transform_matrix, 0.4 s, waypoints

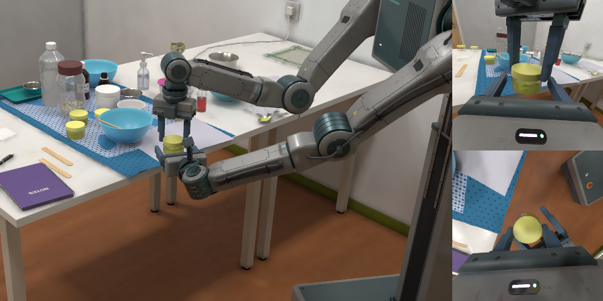R 695 -153 118, 0 0 -100, -88 47 0, 59. L 693 -153 87, 14 -99 -1, -99 -14 2, 86. Camera 969 1436 873, -23 -87 -44, -97 23 6
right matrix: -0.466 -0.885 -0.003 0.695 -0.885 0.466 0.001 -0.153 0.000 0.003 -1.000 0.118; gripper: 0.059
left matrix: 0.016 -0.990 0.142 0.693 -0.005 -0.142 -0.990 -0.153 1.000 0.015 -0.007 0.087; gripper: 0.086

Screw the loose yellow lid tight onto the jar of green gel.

right matrix: -0.464 -0.886 -0.004 0.697 -0.886 0.464 0.002 -0.184 0.000 0.004 -1.000 0.120; gripper: 0.050
left matrix: 0.006 -0.985 0.170 0.690 -0.006 -0.170 -0.985 -0.129 1.000 0.005 -0.007 0.087
